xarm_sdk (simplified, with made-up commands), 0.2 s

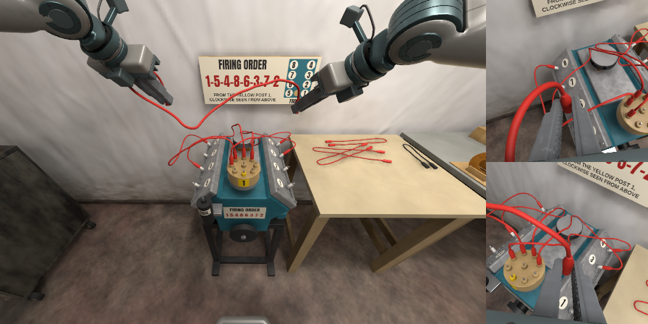R 601 -161 386, 63 34 -69, 48 -88 0, 14. L 635 230 398, 63 -15 -76, -20 -98 3, 14. Base. Head 0 40. Camera 139 0 572, 76 0 -65, 0 -100 0
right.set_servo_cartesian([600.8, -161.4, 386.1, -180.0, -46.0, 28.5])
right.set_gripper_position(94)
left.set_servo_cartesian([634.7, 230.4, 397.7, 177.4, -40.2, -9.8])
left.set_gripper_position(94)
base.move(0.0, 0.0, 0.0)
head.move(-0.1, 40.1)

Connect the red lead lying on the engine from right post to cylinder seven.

right.set_servo_cartesian([604.2, -111.2, 325.0, -179.5, -47.3, 38.0])
right.set_gripper_position(0)
left.set_servo_cartesian([682.8, 261.8, 355.4, 174.8, -34.7, 3.6])
left.set_gripper_position(1)
base.move(0.1, -0.2, 0.0)
head.move(0.0, 40.0)
